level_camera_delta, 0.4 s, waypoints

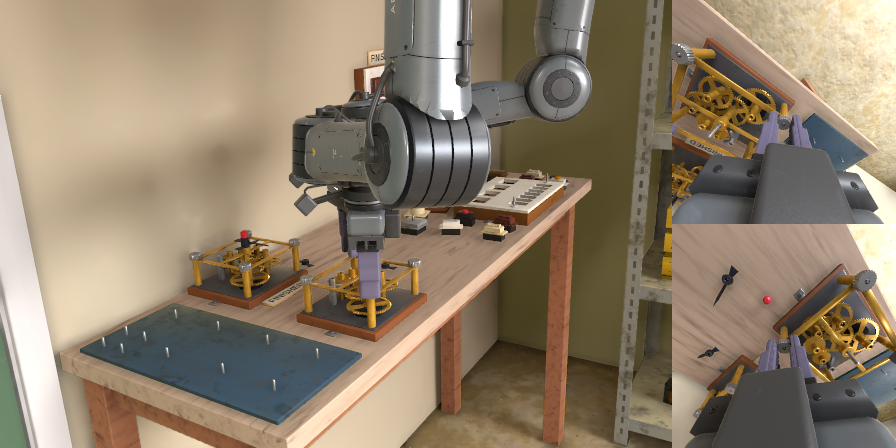R 8 381 1089, 0 100 0, 39 0 -92, 19. L 29 381 910, 0 100 0, -11 0 -99, 19. Base. Camera 455, -2 30 95, 100 6 0

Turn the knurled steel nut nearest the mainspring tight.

R499501500500586500481 L499501500500585501481 B500500500
